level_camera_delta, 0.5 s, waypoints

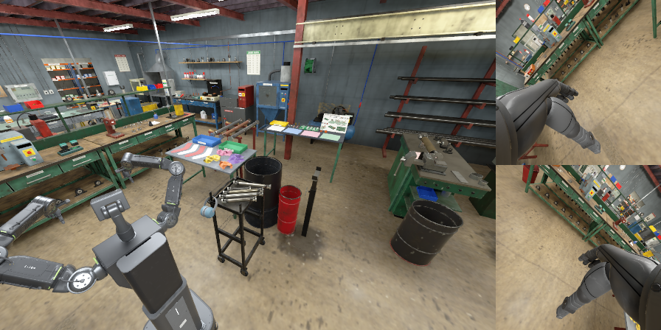R -835 704 1021, 0 100 0, -81 0 59, 81, tips 13 -10 103, 18 89 104, 3 90 105, -11 90 102, -24 88 86. L -1109 784 746, 0 100 0, 81 0 -59, 81, tips 13 10 103, 18 -89 104, 3 -90 105, -11 -90 102, -24 -88 86. Base. Camera 1990, -1 51 86, 100 2 0

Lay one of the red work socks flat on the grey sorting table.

R499500500500500500500 L499500500 B568509470
